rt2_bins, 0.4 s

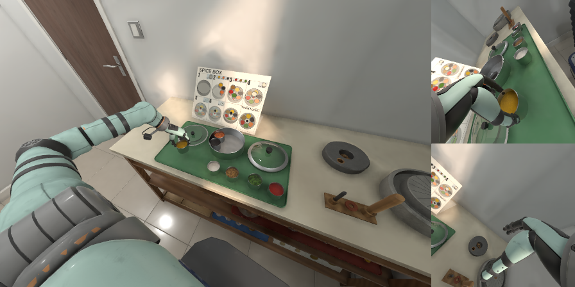R 522 -137 537, 0 0 -100, 100 0 0, 81, tips 13 -10 103, 18 89 104, 3 90 105. L 407 440 86, 0 0 -100, -61 79 0, 33, tips 13 -7 105, 13 -69 105, 5 -36 58. Base. Head 32 42. Camera 118 47 569, 56 39 -73, 52 -85 -5

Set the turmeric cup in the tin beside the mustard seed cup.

0 128 128 128 128 128 128 0 128 128 128 128 128 128 128 128 128 173 50 142 127 128 93 198 128 128 128 128 128 128 128 128 126 128 128 128 128 128
